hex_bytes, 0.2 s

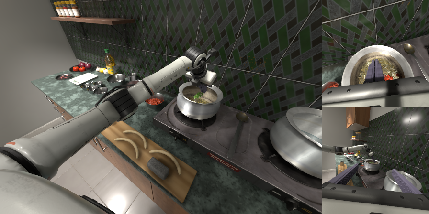R 406 181 -1, -32 7 94, 95 0 32, 128. L 233 332 537, 43 79 44, 71 0 -71, 1. Base. Head 23 40. Camera 546, 0 64 76, 100 0 0

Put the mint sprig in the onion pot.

8008008008008008000007FC7FD8037F0803816C35800800800800800
